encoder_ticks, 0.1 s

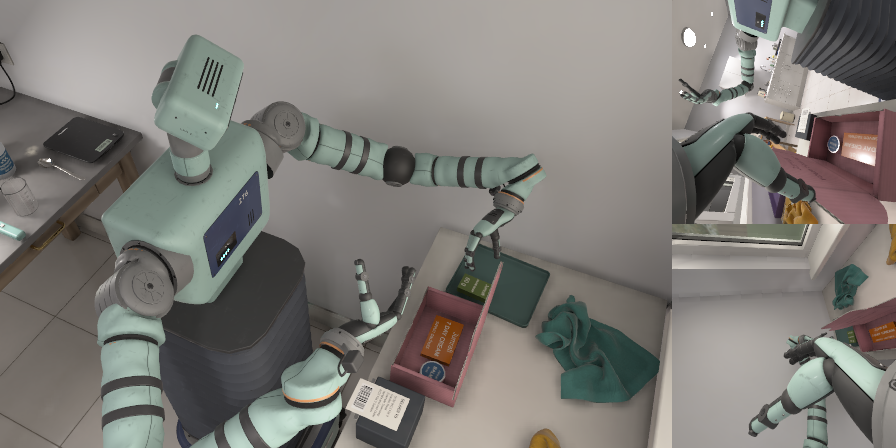R joints 53 66 -27 114 -40 37 -100, 434 -92 559, -23 79 57, 56 58 -58, 81, tips 13 -10 103, 18 89 104, 3 90 105. L joints 49 37 -2 62 147 -138 -54, 530 252 237, 22 -42 -88, 51 82 -26, 72, tips 13 3 105, 18 -81 106, 3 -82 105. Torso joints 303. Base. Camera 614 -583 1251, -31 59 -75, 90 44 -3
2649,2801,1745,3345,1595,2472,910,81,13,-10,103,18,89,104,3,90,105,2608,2465,2020,2752,3721,474,1431,72,13,3,105,18,-81,106,3,-82,105,303,0,0,2048

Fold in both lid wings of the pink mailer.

2615,2751,1741,3346,1818,2309,1003,81,13,-10,103,18,89,104,3,90,105,2609,2466,2019,2754,3723,474,1433,72,13,3,105,18,-81,106,3,-82,105,302,0,0,2048
